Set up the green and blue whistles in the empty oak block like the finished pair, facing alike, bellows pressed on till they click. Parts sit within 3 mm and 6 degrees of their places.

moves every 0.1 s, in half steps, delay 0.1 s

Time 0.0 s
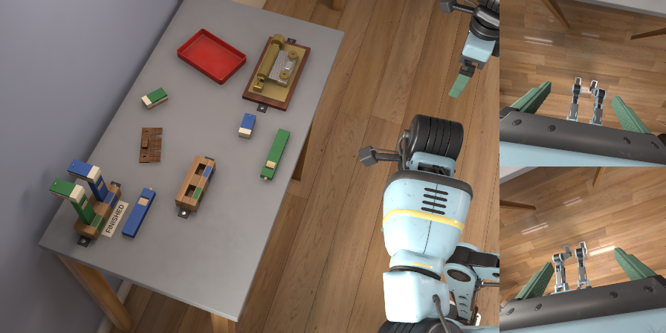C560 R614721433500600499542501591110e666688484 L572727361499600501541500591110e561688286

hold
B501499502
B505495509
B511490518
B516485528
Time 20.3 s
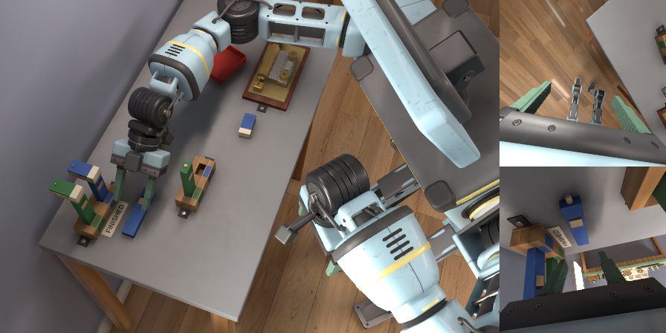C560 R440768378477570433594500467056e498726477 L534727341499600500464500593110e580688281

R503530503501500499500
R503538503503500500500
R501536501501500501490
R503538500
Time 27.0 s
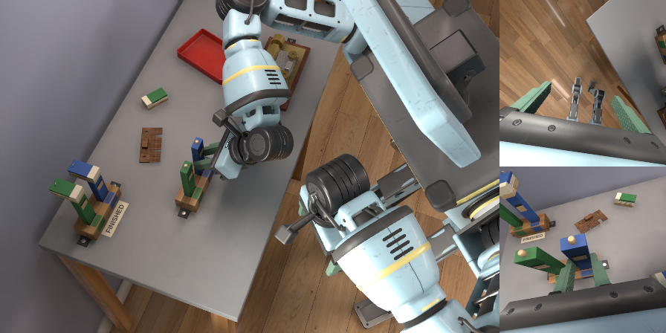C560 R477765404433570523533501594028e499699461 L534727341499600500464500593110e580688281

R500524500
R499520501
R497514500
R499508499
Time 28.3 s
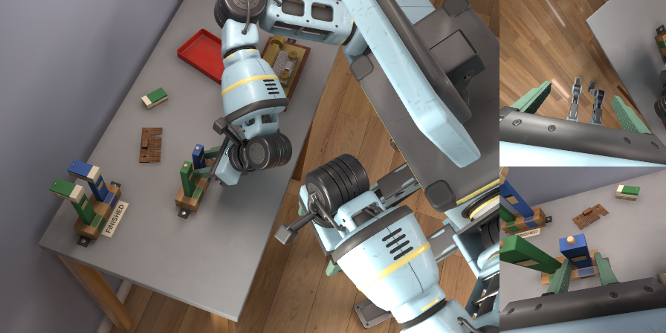C560 R477771404432570524533500594042e498702460 L534727341499600500464500593110e580688281

hold
hold
R521476493
R541452487500502500500
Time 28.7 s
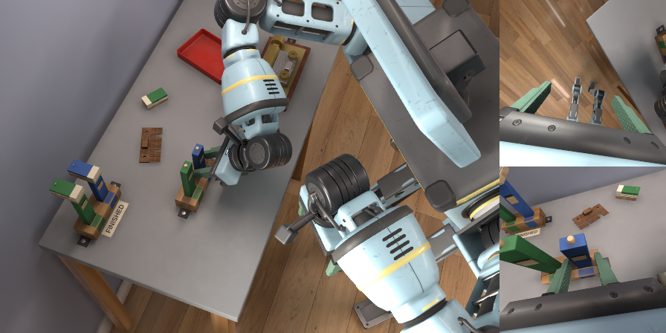C560 R477771404432570524533500594042e498702460 L534727341499600500464500593110e580688281

R551446491499510496500e514458480
R552458498496520490514e518450479
R550472504493528487500e514464483
R547484509493532485500e508480491
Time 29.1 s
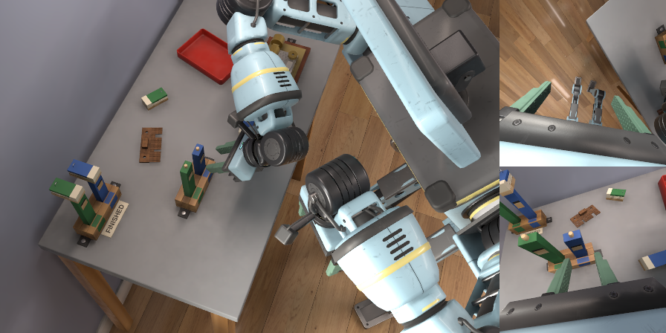C560 R486761403436572527540500592044e501694457 L534727341499600500464500593110e580688281

R547492515493532485500e510474498
R547494518490534485500e510476504
R547498518489534486500e504488510
R545502519487534487500
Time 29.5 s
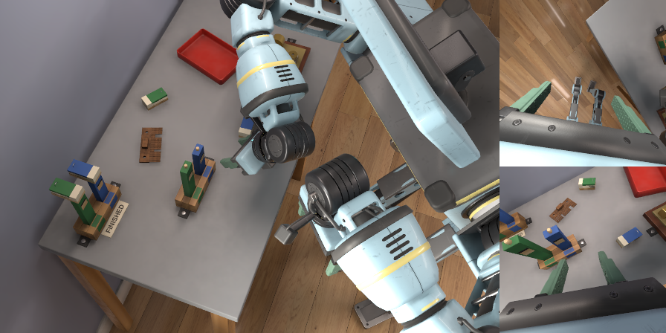C560 R497758406453580536561500579056e503689456 L534727341499600500464500593110e580688281

R544504524487532487500
R540506528487532487500
R533506532486534489500
R526504537486534489500
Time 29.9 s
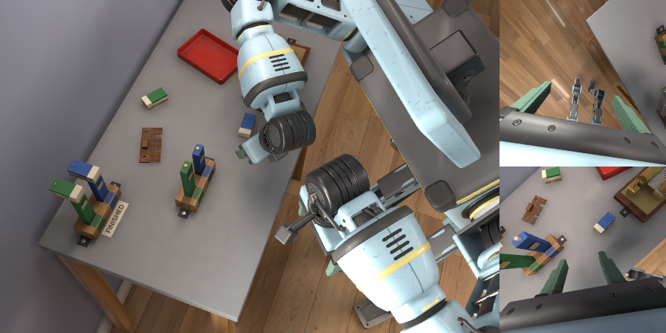C560 R506759410470588537578501562056e503689461 L534727341499600500464500593110e580688281

R515504539484532490500
R505504541483532492500
R496504541484534493500
R490502538484534493500
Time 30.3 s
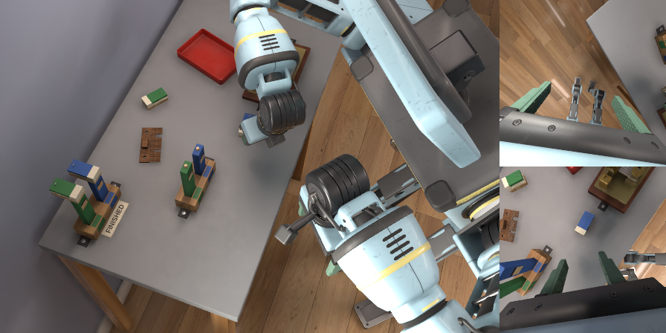C560 R510760419485593532591501541056e503692474 L534727341499600500464500593110e580688281

R485504535483532494500
R482504536482532496500
R481506534483534497500
R479508533482534499500
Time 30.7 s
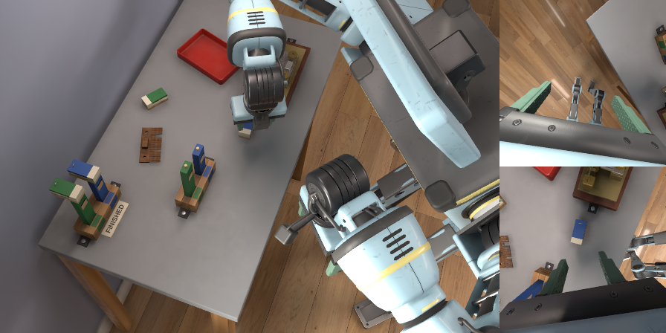C560 R506760428497598521599500514056e507698494 L534727341499600500464500593110e580688281

R480514531483532500500
R482520530483532500500
R485528521483530500500
R487530513484528502500
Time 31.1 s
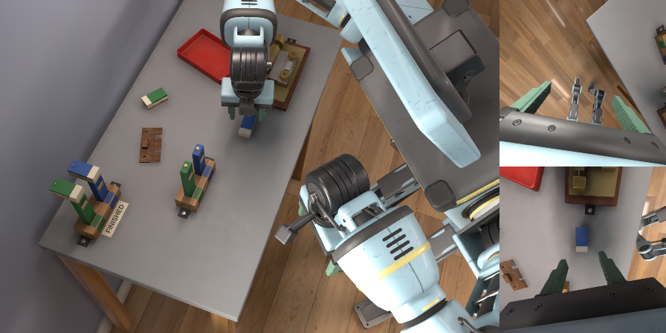C560 R502764434501600509599500489056e512705506 L534727341499600500464500593110e580688281

R494526506489522503500
R497522500492518503500
R500512497
R500504500
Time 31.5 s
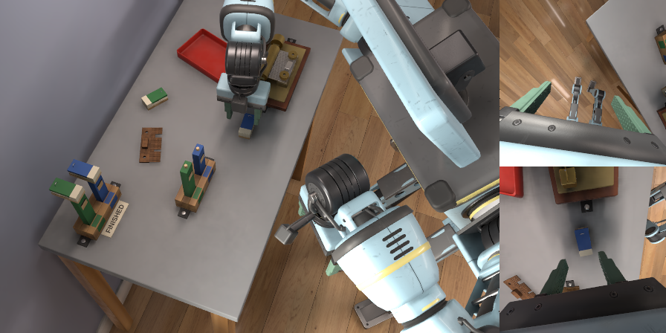C560 R501769435500600501597500475056e514708510 L534727341499600500464500593110e580688281

hold
hold
R503520500499500501500
R504540499499500501490
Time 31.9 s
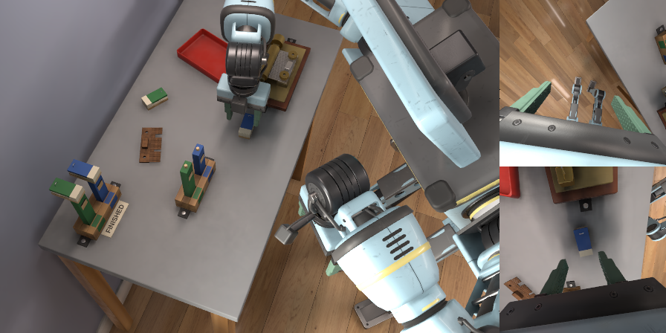C560 R501771435500600500596500474056e514709510 L534727341499600500464500593110e580688281

R504548499
R504546499
R504542499e496512499
R503534500e497508500
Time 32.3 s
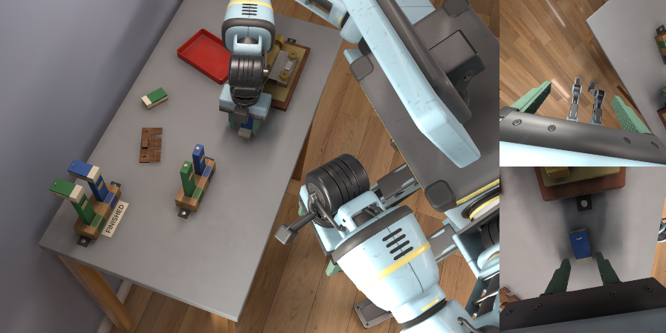C560 R502781435500600500596500474046e513713510 L534727341499600500464500593110e580688281

R503520500e499500499
Re500498500
hold
R497498500500500500460
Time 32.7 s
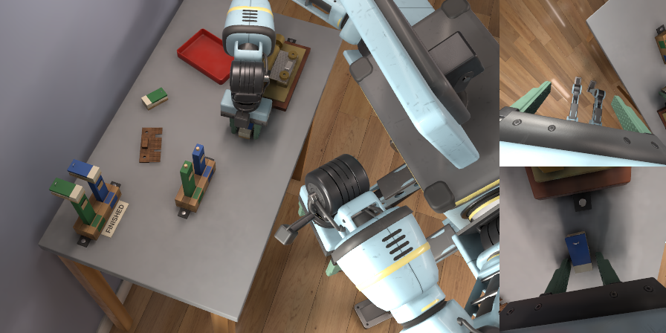C560 R503783435500600500596500474046e513713509 L534727341499600500464500593110e580689281

R499500501500500500460
R500500500500500500461
hold
hold
hold
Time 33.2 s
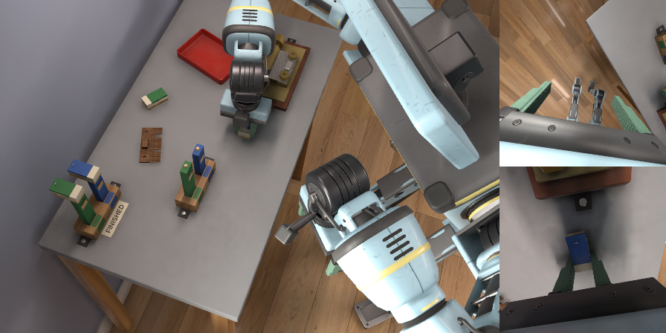C560 R503783435500600500596500474028e513713509 L534727341499600500464500593110e580689281

R500476500500494500500
R500452500500486500500
R499442496499474499500
R496446493499466499500
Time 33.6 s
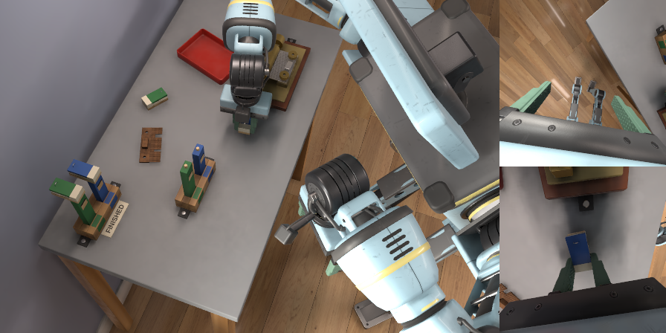C560 R502775435500600499599500484028e514710510 L534727341499600500464500593110e580689281

R493450490500464500500
R490452487500462500500
R486452483501462499500e491476483
R483454480501462499500e490470476
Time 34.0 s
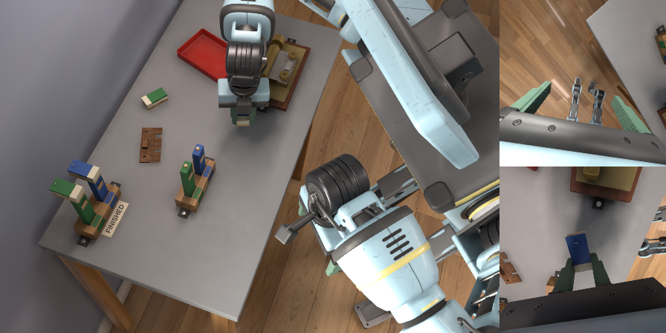C560 R500766432500600499600500508028e514708509 L534727341499600500464500593110e580689281

R481458476500462500500e488476475
R480462475500462500500
R477462472500462500500
R474464469500462500500
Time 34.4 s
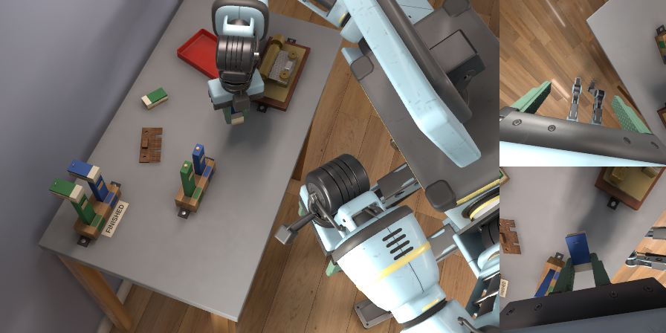C560 R495756427501600499592500539028e510702502 L534727341499600500464500593110e580688281

R473468468500462500500
R473472468499464501500
R471474466499464501500
R471474466500462500500e487484459
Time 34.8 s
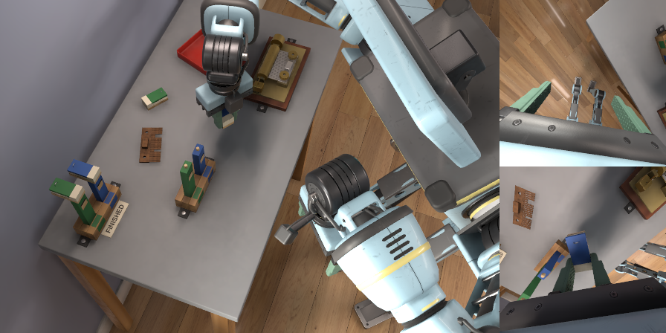C560 R490750421500600499580500560028e508700496 L534727341499600500464500593110e580688281

R471476463501462501500e487484456
R471476463501462501500e487490459
R469476464500462500500e488488458
R469480464500462500500e490490459
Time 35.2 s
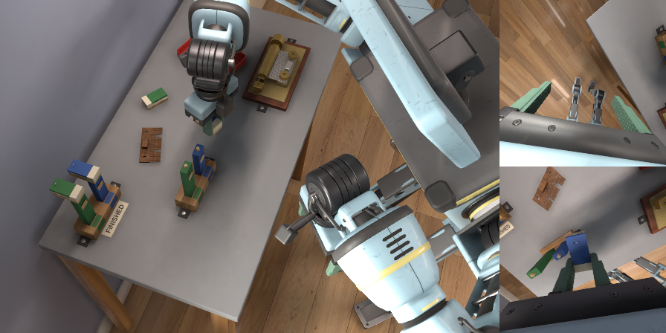C560 R483744412501600500557500582028e504697485 L534727341499600500464500593110e580688281

R470486465499464501500
R474494469499468501500
R480506478500476500500
R489516486500484500500
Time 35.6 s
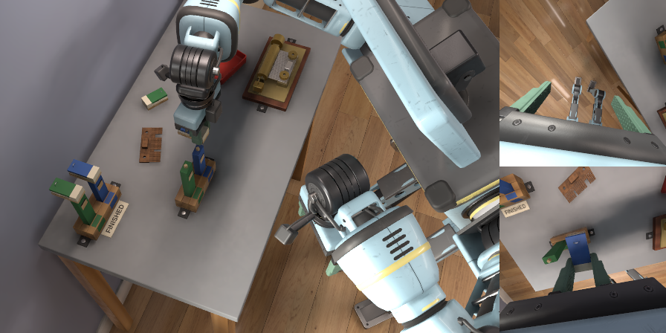C560 R478743406500600500538500593028e502696479 L534727341499600500464500593110e580688281

R494514494
hold
hold
hold
R499510499
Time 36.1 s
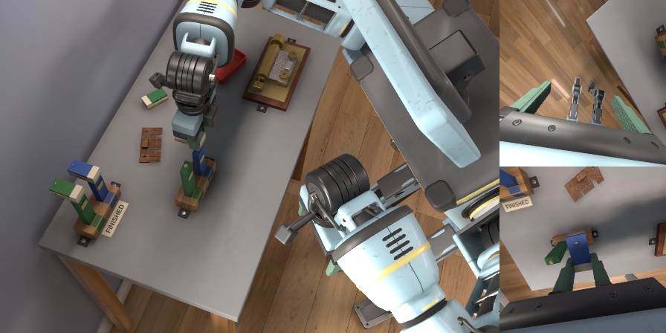C560 R477745405500600500533500594028e501698477 L534727341499600500464500593110e580688281

R497522500
R497526500
R497522500499500501500
R500518500
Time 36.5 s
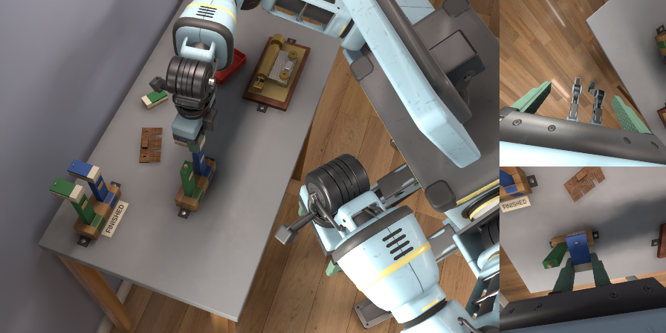C560 R476749405500600499533500594028e501700477 L534727341499600500464500593110e580688281

R500514500
R500510500
R500510500
R500510500
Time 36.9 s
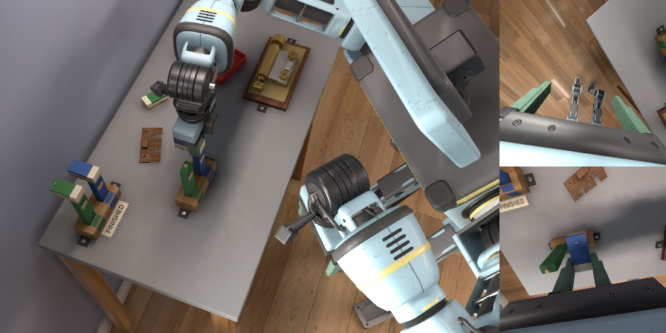C560 R476751405500600499533501594028e501701477 L534727341499600500464500593110e580688281

R500510500
R500512500
R500518500
R500522500
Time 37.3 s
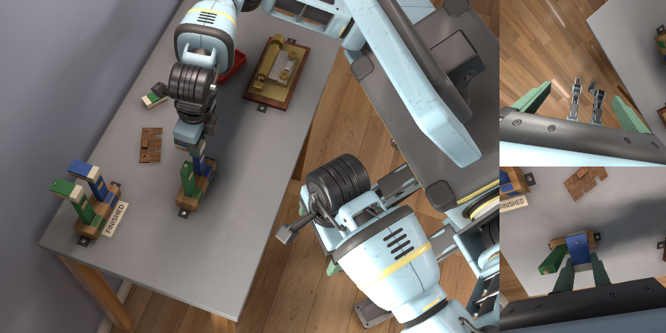C560 R476752405499600499533501594028e501702478 L534727341499600500464500593110e580688281

R500524500501500499500
R500524500
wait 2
R499512501
R499500501
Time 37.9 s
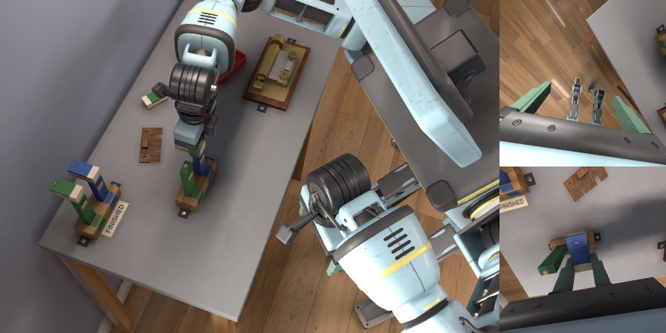C560 R476753405499600499533501594028e500702478 L534727341499600500464500593110e580688281

R500492500
R500488500
hold
hold
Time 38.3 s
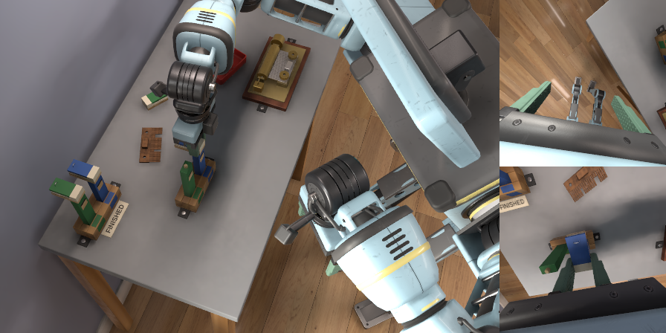C560 R476751405500600499533501594028e500701477 L534727341499600500464500593110e580688281

hold
R500502500501500504500
R501506501503500508500
R500510500
R499514501
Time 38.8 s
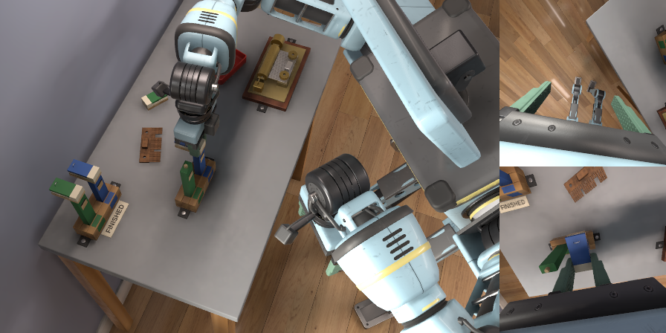C560 R477752405497600500533501594028e501701477 L534727341499600500464500593110e580688281

R496510501499500499500
R494506503497500497500
hold
R497506500500500500500
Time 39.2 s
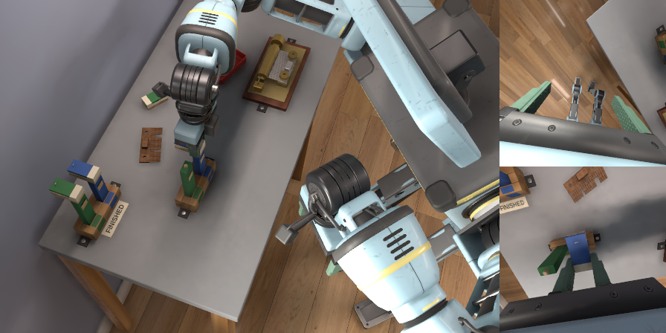C560 R476753405498600499533501594028e500702478 L534727341499600500464500593110e580688281

hold
hold
R499506501500500500513
Re501496501
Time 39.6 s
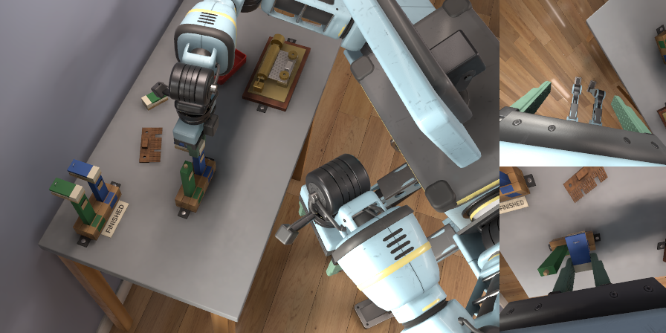C560 R476753405498600499533501594028e500702478 L534727341499600500464500593110e580688281

hold
hold
R501500499
hold
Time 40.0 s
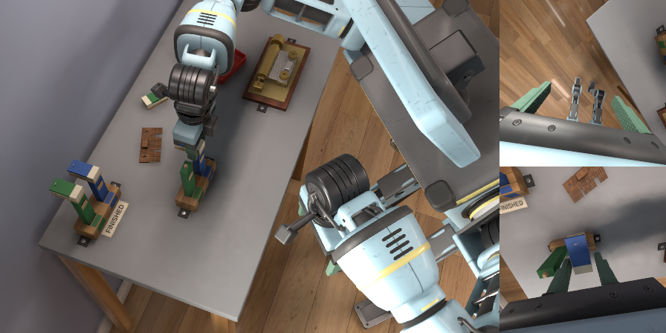C560 R476753405498600499533501594041e501702478 L534727341499600500464500593110e580688281

hold
R500466500
R500434503500502500500
R494430511499514499500
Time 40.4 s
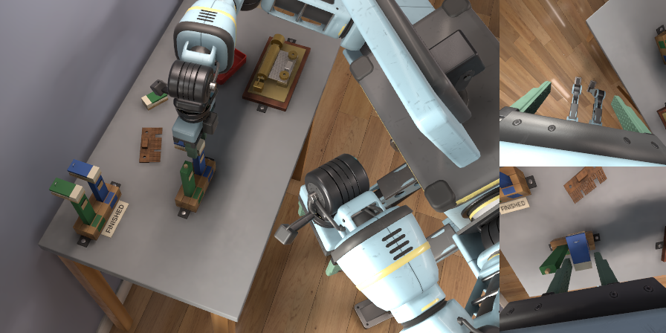C560 R476747405498600499534501594041e501699478 L534727341499600500464500593110e580688281

R486450523499526496500
R478470531499532496500
R476488536499536496514
R476500538499538496500e509496525
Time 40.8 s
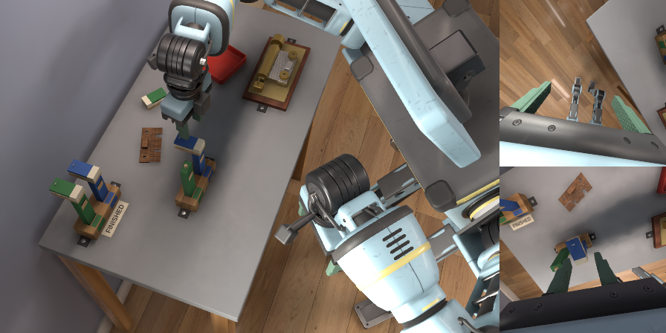C560 R472739410501600498551501586042e502697479 L534727341499600500464500593110e580688281

R475504537497538497500
R476506536497538497500
R476510536496538496500
R475514534496538496500
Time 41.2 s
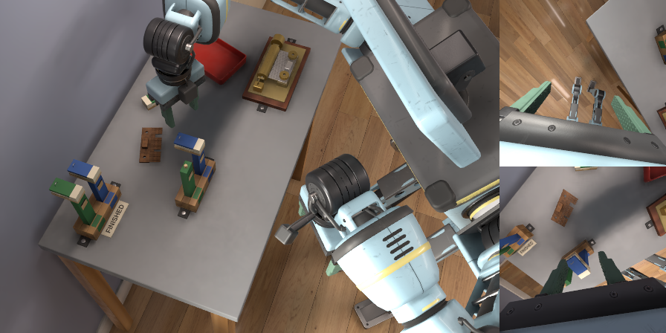C560 R467740418503600496573501568055e504697485 L534727341499600500464500593110e580688281

R475516534497538497500
R476516533497538497500
R476516533496538499500
R478516534496538499500
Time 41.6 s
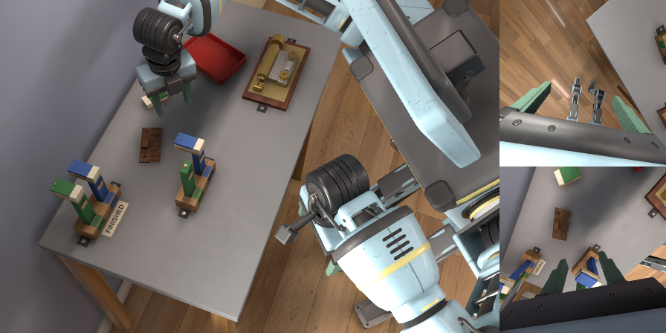C560 R462744425503600492590500545055e505700490 L534727341499600500464500593110e580688281

R478516534496538499500
R476518533496538499500
R475518531494538500500
R476518533494538500500e509508523
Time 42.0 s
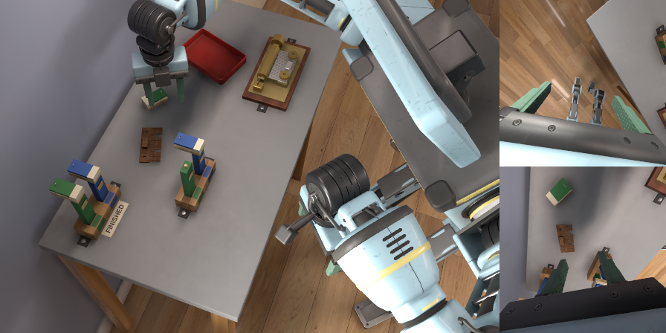C560 R457747433502599488598500517055e506703495 L534727341499600500464500593110e580688281

R476518533494538500500e510502521
R476518533494538500500e507506518
R476520533494538500500
R473522533496538501500
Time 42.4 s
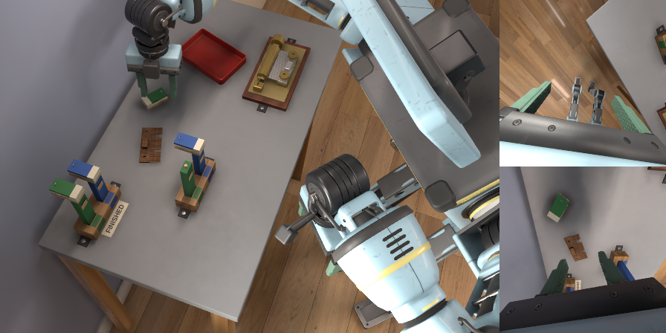C560 R452751440498599484599500489055e509704500 L534727341499600500464500593110e580688281

R473522533496538501500
R476522533496538501500
R478522531496538501500
R478522531496538501500
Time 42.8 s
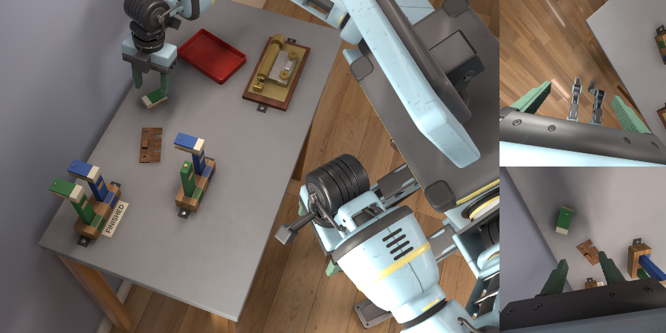C560 R447756447492598482592501461055e510707504 L534727341499600500464500593110e580688281

R476524530496536501500
R476528530496538501500
R478530528496538504500
R482530524496536504500
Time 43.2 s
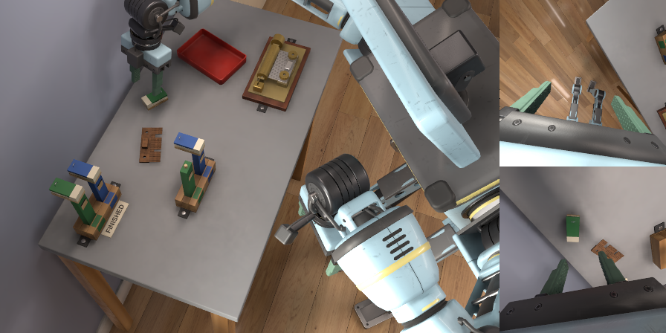C560 R442762453486597482577500437055e512710507 L534727341499600500464500593110e580688281

R486530520497532503500
R490526510499526501500
R496522504499520501500e504498504
R499514501
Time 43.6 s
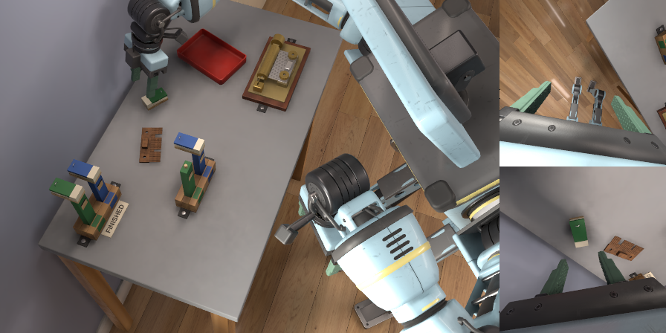C560 R439768457480597484562500421055e513712509 L534727341499600500464500593110e580688281

hold
hold
hold
R503514500500502500500
R503530500
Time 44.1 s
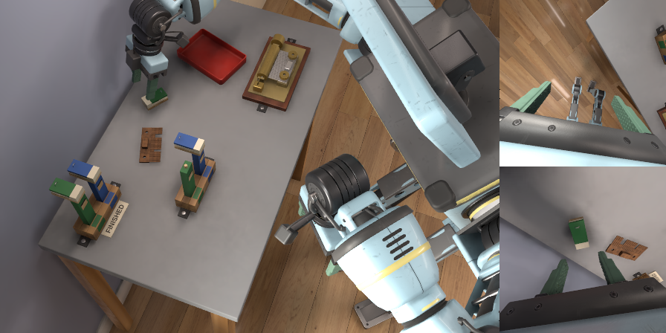C560 R439769457479597485560500420055e513712510 L534727341499600500464500593110e580688281

R503538503
R503538503501500501490
R504536501
R504536501
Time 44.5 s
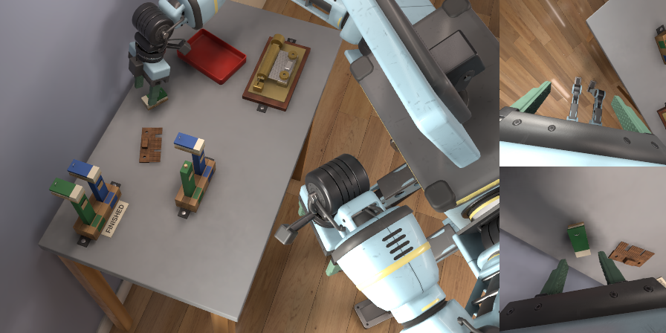C560 R440777457479597485559501419047e513715510 L534727341499600500464500593110e580688281

R503532503
R501526501
hold
R501504499
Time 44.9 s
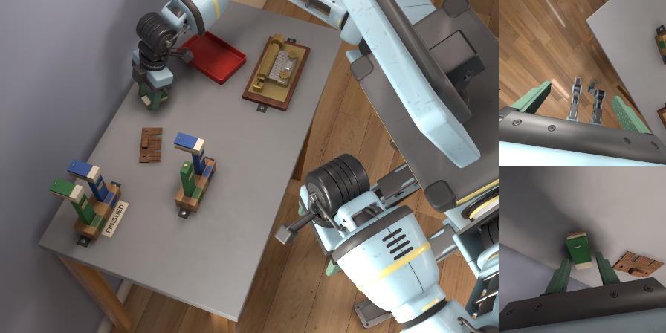C560 R441783457479597485559501419045e513717510 L534727341499600500464500593110e580688281

hold
R500500500499500501460
R499500501499500501460
R500500500500500500464
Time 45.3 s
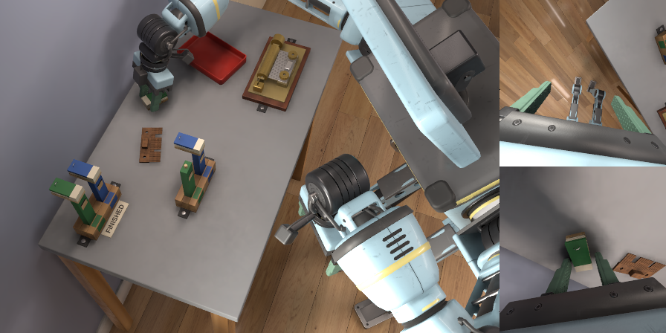C560 R441783457478596485559501419029e513717511 L534727341499600500464500593110e580688281

hold
hold
hold
R501476499500492500500
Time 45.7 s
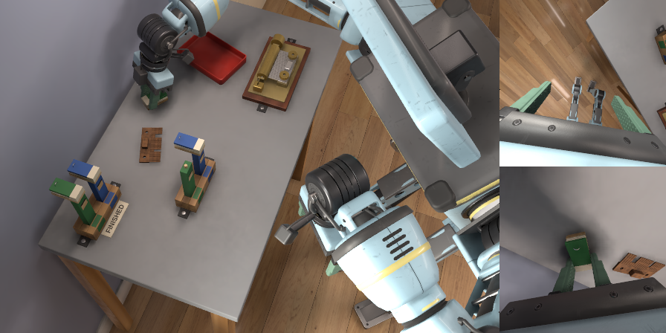C560 R441783457478596485559501419028e513717511 L534727341499600500464500593110e580688281

R503450497500484500500
R504440493500476500500
R508444486500468500500
R510448479500464500500
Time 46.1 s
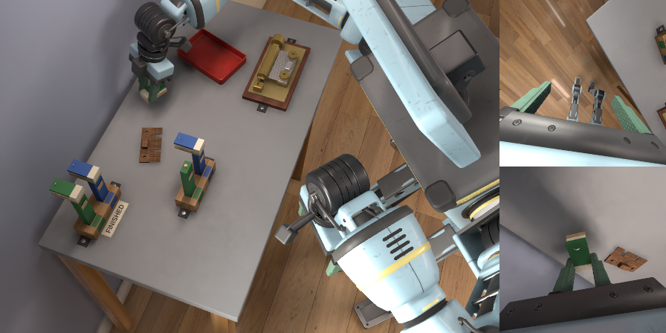C560 R441774456480596482569501428028e514715511 L534727341499600500464500593110e580688281

R512450473500462500500e494480489
R514454469500462500500e494476486
R515454465500464500500e493480485
R517458463499464499500
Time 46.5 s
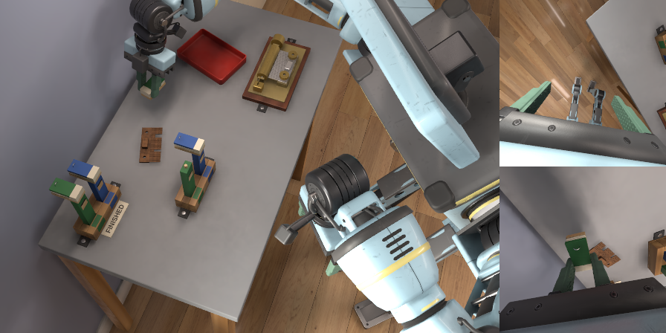C560 R444763450486596478587501450028e513711509 L534727341499600500464500593110e580689281

R518460462499462499500
R519466460501462499500
R521464456500464500500
R521466456500464500500
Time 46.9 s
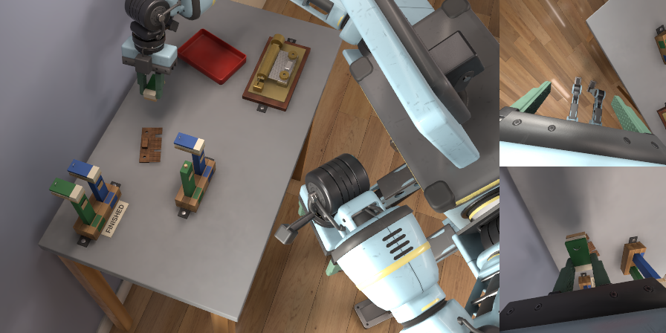C560 R448754440494596474598500479028e510707504 L534727341499600500464500593110e580689281

R521468456500462500500
R521470456500462500500
R521472456500464500500
R522474455500464500500
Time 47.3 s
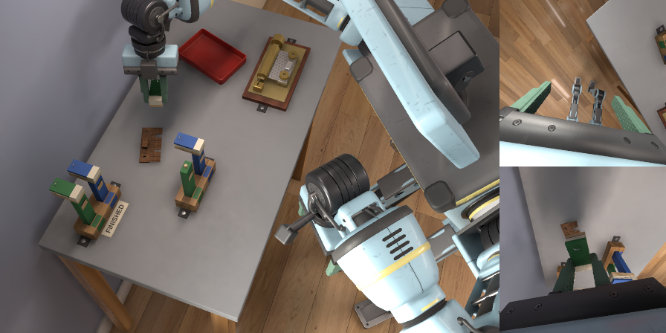C560 R453747431501596474600500506028e507705498 L534727341499600500464500593110e580689281

R521474453500464500500
R521474453500462500500e487482462
R522474455500462500500e488478461
R522474455500464500500
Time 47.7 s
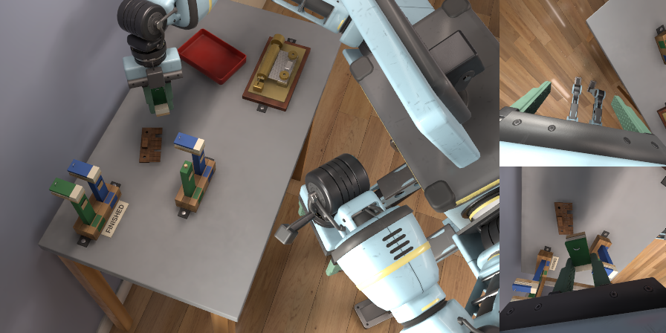C560 R457742422508596475595500531028e505703492 L534727341499600500464500593110e580688281

R524476453500464500500
R522476452500464500500
R521478453500462500500
R521480453500462500500
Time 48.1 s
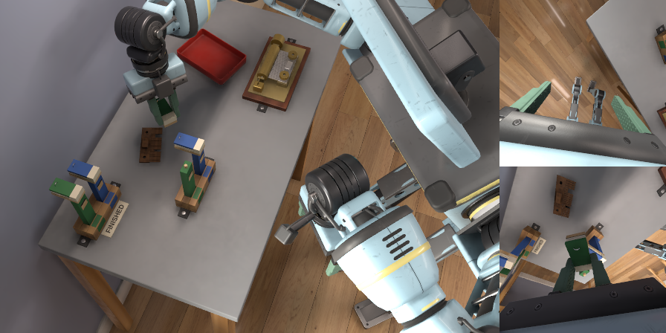C560 R462736411515596478581500558028e502699480 L534727341499600500464500593110e580688281

R524482453500464500500
R522482452500464500500
R522484452500464500500
R524490450501462499500
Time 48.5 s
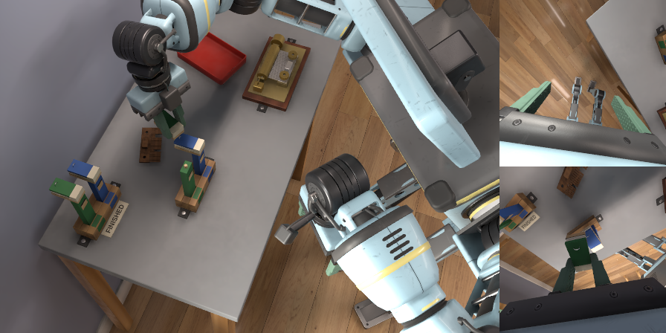C560 R467732400520596483563500578028e500697469 L534727341499600500464500593110e580688281

R524496450501464499500
R519510457500466500500
R514524469499470501500
R507530484500476500500
